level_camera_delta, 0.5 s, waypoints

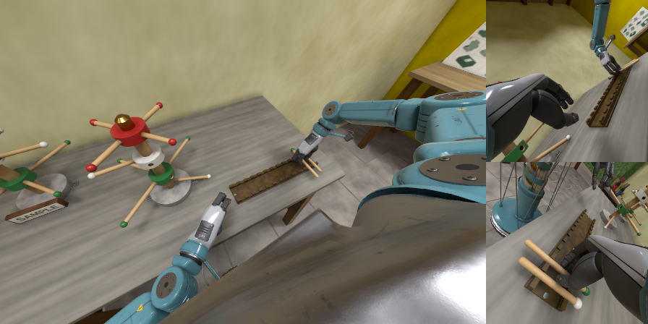R 262 558 432, 9 99 5, -88 10 -45, 18, tips 15 30 124, 21 63 125, 4 64 125. L -55 477 188, 20 71 68, -24 70 -67, 20, tips 15 -29 124, 21 -64 126, 4 -64 125. Base. Head -32 53. Camera 587, 0 80 60, 100 0 0

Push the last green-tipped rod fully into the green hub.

R500500500500500500487t500508500i500496500m500494500 L488497511502501503499t500500500i500500500m500500500
